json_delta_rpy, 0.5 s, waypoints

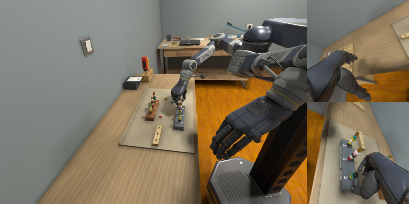R 427 -277 879, 0 0 -100, 78 63 0, 12, tips 18 28 107, 17 66 108, 6 44 74, -10 40 66, -22 40 59. L 443 229 1088, 0 0 -100, -100 0 0, 96, tips 15 12 123, 21 -106 124, 4 -106 125, -13 -107 122, -28 -104 102. Base. Camera 669 457 1402, -9 -83 -55, -98 15 -8

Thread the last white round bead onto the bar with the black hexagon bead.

{"right": {"position": {"x": 39.1, "y": -19.1, "z": 43.0}, "rotation": {"roll": 0.0, "pitch": 0.0, "yaw": 1.6}, "thumb": {"thumb_x": 0.0, "thumb_y": 0.1, "thumb_z": 0.0}, "index": {"index_x": -0.2, "index_y": -0.1, "index_z": -0.1}, "middle": {"middle_x": 0.4, "middle_y": 0.1, "middle_z": -0.2}, "ring": {"ring_x": 0.0, "ring_y": -0.1, "ring_z": -0.1}, "little": {"little_x": 0.6, "little_y": -0.4, "little_z": 0.4}}, "left": {"position": {"x": -0.5, "y": 0.3, "z": 0.1}}}
